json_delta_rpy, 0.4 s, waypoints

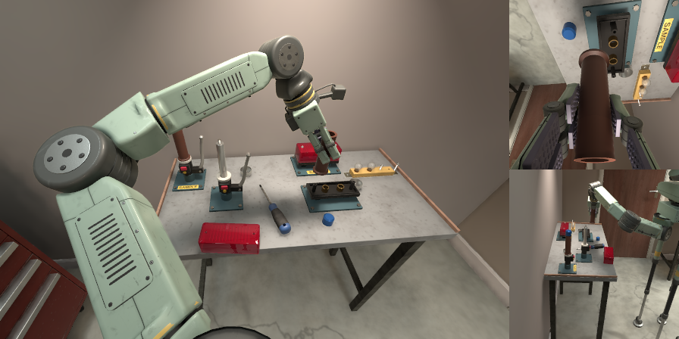R 604 -312 1046, -15 -53 -84, 96 -30 1, 31. Base. Camera 238 -23 1345, 74 -20 -65, -27 -96 0

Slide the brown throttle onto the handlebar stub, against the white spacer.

{"arm": {"position": {"x": 55.5, "y": 124.7, "z": 55.9}, "rotation": {"roll": 0.2, "pitch": 0.2, "yaw": 23.3}, "grip": 0.24}}
